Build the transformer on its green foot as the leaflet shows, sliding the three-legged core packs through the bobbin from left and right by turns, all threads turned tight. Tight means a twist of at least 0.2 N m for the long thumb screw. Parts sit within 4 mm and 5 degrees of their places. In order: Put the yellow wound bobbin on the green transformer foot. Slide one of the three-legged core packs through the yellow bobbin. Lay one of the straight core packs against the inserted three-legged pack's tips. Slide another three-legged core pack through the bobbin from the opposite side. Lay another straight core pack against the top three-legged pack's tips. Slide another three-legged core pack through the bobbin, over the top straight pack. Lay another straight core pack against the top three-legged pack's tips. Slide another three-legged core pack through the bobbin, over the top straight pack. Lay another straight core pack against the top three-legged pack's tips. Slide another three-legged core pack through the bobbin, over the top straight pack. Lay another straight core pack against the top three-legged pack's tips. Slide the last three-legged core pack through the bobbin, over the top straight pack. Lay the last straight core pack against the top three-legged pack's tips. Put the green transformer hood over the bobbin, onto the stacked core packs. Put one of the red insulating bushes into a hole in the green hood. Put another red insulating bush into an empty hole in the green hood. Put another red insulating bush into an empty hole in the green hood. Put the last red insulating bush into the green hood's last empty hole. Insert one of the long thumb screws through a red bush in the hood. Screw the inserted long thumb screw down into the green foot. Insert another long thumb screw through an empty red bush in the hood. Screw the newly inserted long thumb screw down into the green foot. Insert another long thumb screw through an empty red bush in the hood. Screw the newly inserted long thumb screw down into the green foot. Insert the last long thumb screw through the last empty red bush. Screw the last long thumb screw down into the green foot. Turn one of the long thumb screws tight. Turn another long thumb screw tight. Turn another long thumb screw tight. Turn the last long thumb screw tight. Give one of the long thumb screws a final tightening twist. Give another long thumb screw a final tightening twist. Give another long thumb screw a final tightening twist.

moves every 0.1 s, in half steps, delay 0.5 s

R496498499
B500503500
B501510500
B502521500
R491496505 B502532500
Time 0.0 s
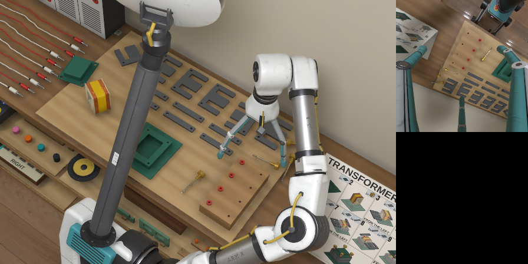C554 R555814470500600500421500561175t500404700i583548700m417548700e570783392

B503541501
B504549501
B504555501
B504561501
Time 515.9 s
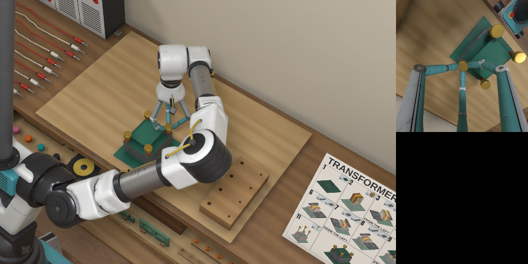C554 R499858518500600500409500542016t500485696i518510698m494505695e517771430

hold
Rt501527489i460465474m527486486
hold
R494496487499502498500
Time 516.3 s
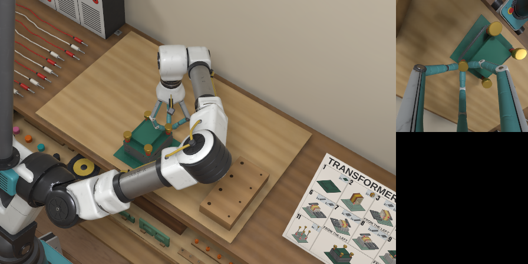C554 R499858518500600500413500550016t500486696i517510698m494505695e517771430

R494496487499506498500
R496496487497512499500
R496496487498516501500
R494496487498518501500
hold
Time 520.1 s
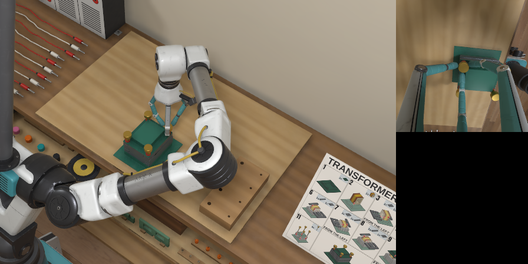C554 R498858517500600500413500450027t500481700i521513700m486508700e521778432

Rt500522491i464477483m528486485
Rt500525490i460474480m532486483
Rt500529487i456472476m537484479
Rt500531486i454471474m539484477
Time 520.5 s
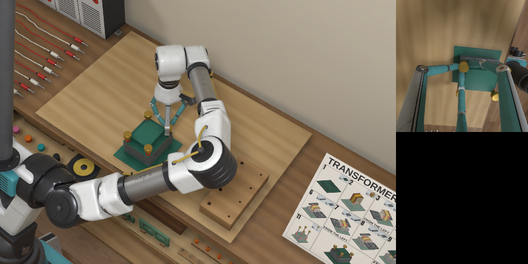C554 R498858517500600500413500450016t500488697i518512699m492503697e521778432

hold
Ri454470474
Rm539485478
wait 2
R497496497500510500500t500530486i455470474m540486478
R497496497500520500500
R499496496500526500500
R499496496500526500500
R500496494500520500500i454472474m539487478
hold
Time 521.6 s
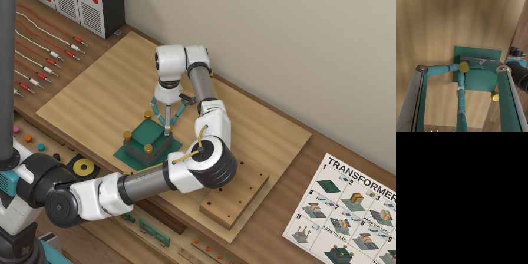C554 R498858517500600500413500451015t500488697i519512699m493502697e521778432

R498496494i452474474
hold
hold
R500496494501508497500t500529487i451475474
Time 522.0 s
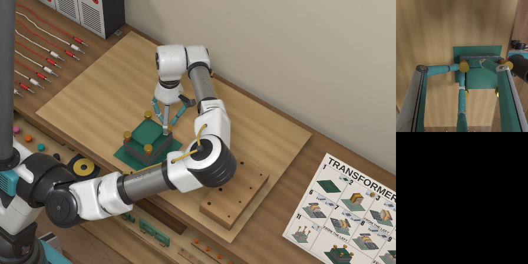C554 R498858518499600500407499464015t500488697i521510699m494504697e520777431

R500496494501516497500
R499496492499522498500
R499496492500524500500i451476474e503506497
hold
R499496492500510500500i449478473
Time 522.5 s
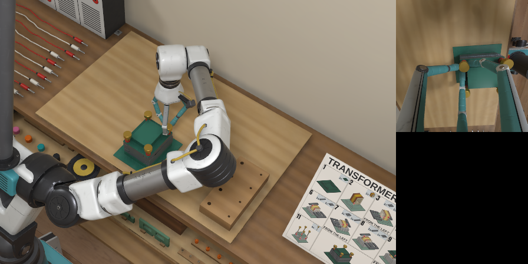C554 R498858518500600500406500467015t500488697i521510699m494504697e520776431

Rm537484478
hold
hold
R499496492499508498500
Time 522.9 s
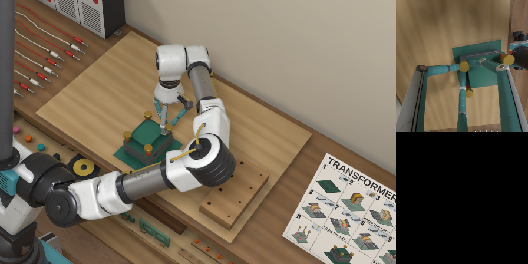C554 R498858518500600500402500478015t500488697i522509699m494505697e520776431

R499496490499516498500t501528488i449479473m537484479
R501496489500522500500
R501496489500524500500
R499496490500518500500
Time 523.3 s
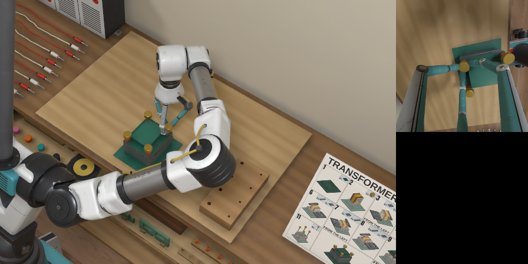C554 R498858518500600500402500479015t500488697i521510699m494505697e520776431

hold
Rt501527488i448479473m538483478
hold
hold
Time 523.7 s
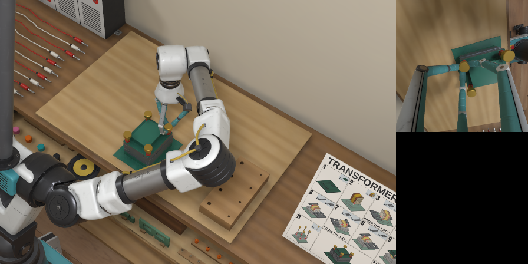C554 R499858518500600501401500489015t500489697i520511699m494505697e520776430

R499496490497510499500
R499496490497518499500
R499496490497522499500t501526488
R499496490500522500500t501526489i448479472
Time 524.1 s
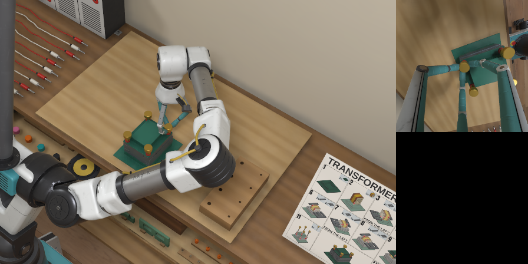C554 R499858518500600501400500493015t500489697i520511699m494505697e520775430

R499496490500518500500
hold
hold
hold
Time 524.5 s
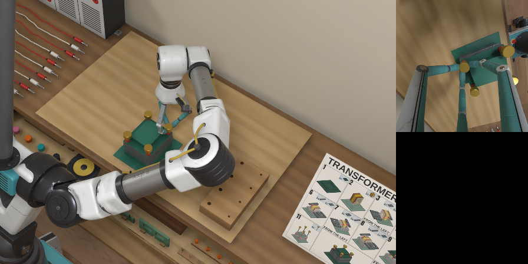C554 R499858518500600500400500500015t500489696i520512699m493505697e519775430

R496496489499508498500t501525489
R496496489499512498500
R498496488500518500500
R498496488498518501500t501525490i447480472
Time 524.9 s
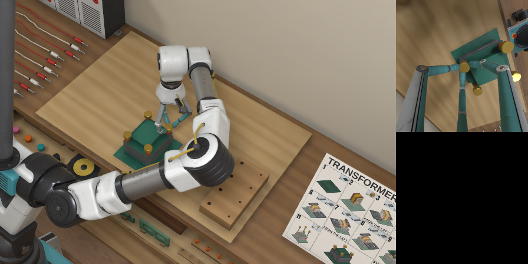C554 R499858518500600501400500507015t500489697i520512699m493505697e519774430

Re504506501
hold
hold
R495496491t501524490m540484478
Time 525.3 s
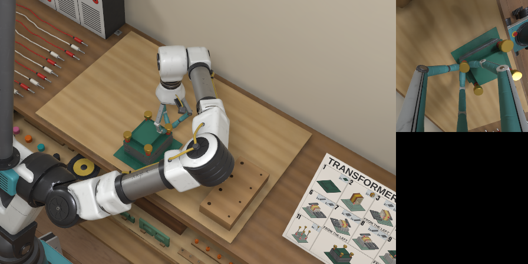C554 R499858518500600501401500512015t500489697i520512699m493505697e519774430

hold
Rt501518493i460482481m531487485
R496496495t500506498i485494496m511496496
R497496497500500500500t500499500i501500500m500501500
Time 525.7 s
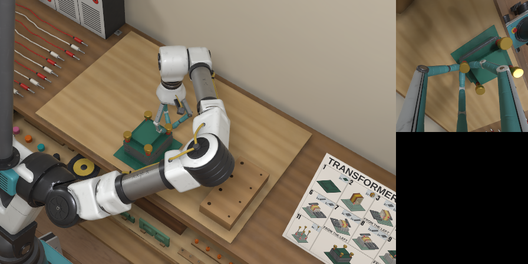C554 R499858517500600501401500516015t500489697i519513699m492505697e519774430

R497496497t500499500i501501500m499501500
Rt500499500i501501500m499501500
Rt500499500i502501500m500501500
Rt500494500i505502500m495504500
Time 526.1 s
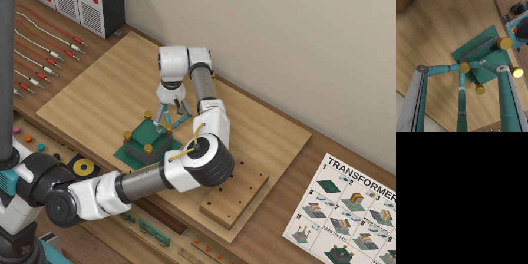C554 R499858517500600500401500517016t500488697i519513699m492505698e519774430

Rt500487501i507503500m487508500
Rt500488502i504501500m486508501
Ri501499500m492504501
R496496501500498500500i498498500
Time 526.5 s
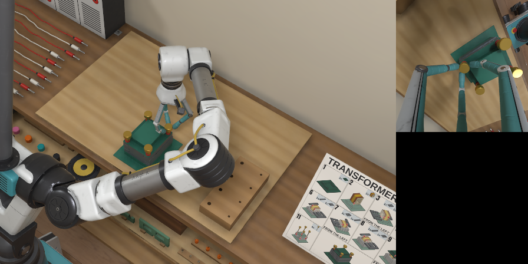C554 R499858517500600501401500516022t500486697i521514699m489506698e519774430

R496490501499488498500i498498500
R496480499499472498500
R495466497499444498500
R494456494500418500500e508514493
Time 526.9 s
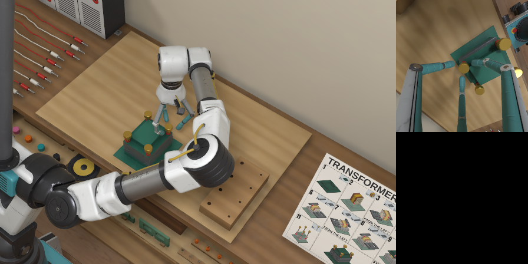C554 R499858517500600500401500516045t500473699i527516699m475514699e519774430

R485464480500394500500e514524485
R476480466500380500500e519532475
R468492456499372498500e519534468
R464496451499370498500e519536468
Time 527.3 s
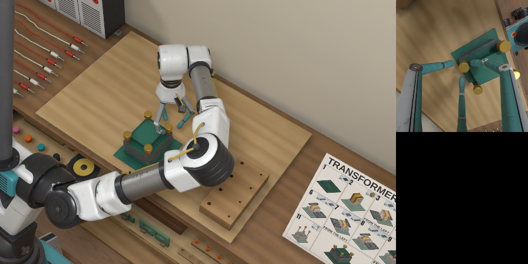C554 R499855517500600500400500501044t500472699i525514699m475514699e518773430

R464500451499370498500
R464498451498370501500
R463498451498370501500e513530470
R463498451498370501500e514534472
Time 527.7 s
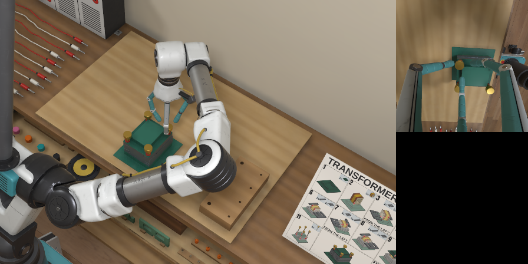C554 R496851512500600500421500438044t500472699i525514699m475514699e521777426

R465498453498370501500e514534472
R467498452500370500500e512536473
R471500459500368500500e510532480
R477502470500370500500e512534485
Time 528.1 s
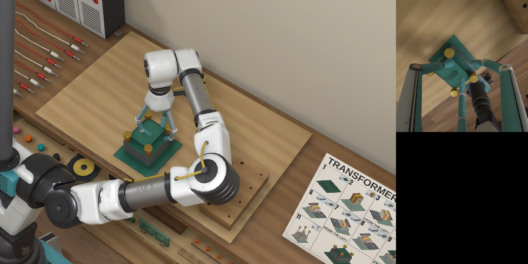C554 R490851504501600500488500401044t500472699i525514699m475514699e523782421

R486506484497378499500e513530496
R491506492498390501500
R496504499498414501500
R496502499500440500500
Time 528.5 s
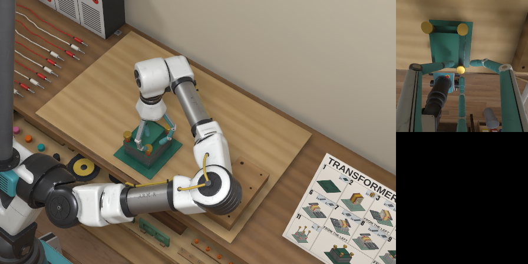C554 R485851496500600501561500421044t500472699i525514699m475514699e525787417

R496500501500468500500
hold
R498498501
hold
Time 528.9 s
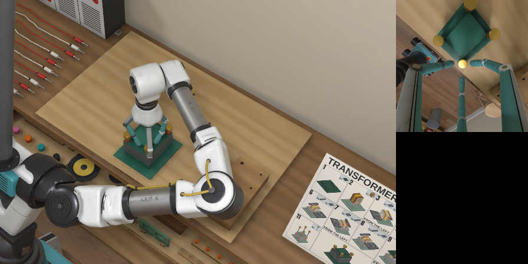C554 R483853493500600500597500477044t500472699i525514699m475514699e526791417

R497498499
hold
hold
hold
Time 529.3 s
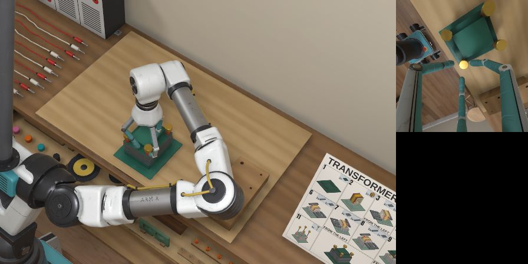C554 R483853494500600500600500491044t500472699i525514699m475514699e527791417

R496500499
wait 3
R498508501
R499518503
R501524502
R498522501
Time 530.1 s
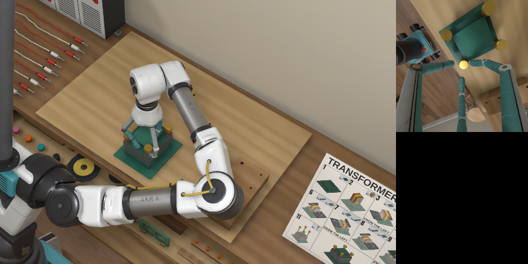C554 R483853493500600500600500490044t500472699i525514699m475514699e527791417

R497514499
hold
hold
Rt500502500i498499500m502499500
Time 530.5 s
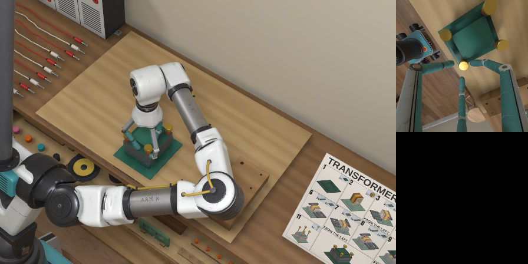C554 R484856494500600500600500490044t500472699i525514699m475514699e527792417

Rt500504500i496498500m504498500
Ri496498500
Rt500504499i494496499m506497499
Rt500515496i481489494m519489494
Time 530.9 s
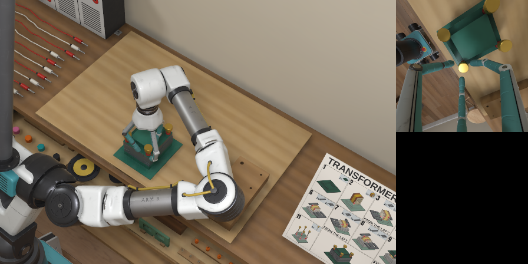C554 R484858494500600500600500490043t500472699i525514699m475514699e527793417

Rt500503499i496498499m503498499
Rt500497502i502501501m497502502
Rt500502500i493495498m502499501
Rt500519494i474485490m523486491
Rt500532486i458475478m539477479
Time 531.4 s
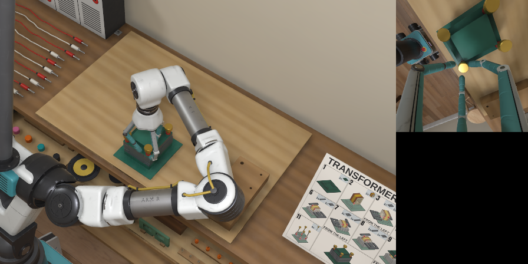C554 R484858494500600500600500490031t500478699i520511699m482511698e527793417

Rt500532485i454473474m538479477
Rt500527488i458475477m532483482
Rt500530487i456470474m535482479
Ri460467475m535482480
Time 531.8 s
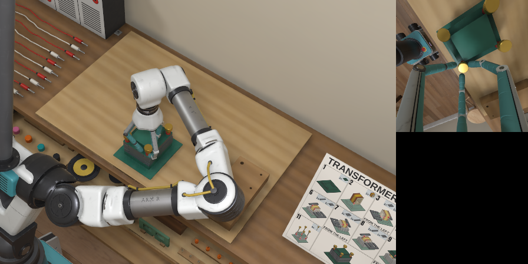C554 R484858494500600500600500490022t500483698i519511699m488507698e527793417

Ri460466475
Rm535483480
Ri460465475
hold
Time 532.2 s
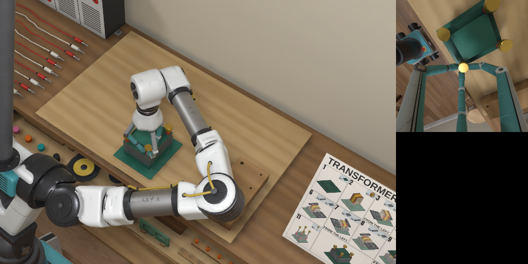C554 R484858493500600500600500491014t500486696i514514698m493503696e527793417

Ri461464474m535484480
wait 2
R495496504500510500500i462463474m535485480
R495496504500520500500
R494496506502526499500i462462473
R494496506502526499500i462462474e502508499
R494496506500520500500e504508499
Rt500529488m533484481
hold
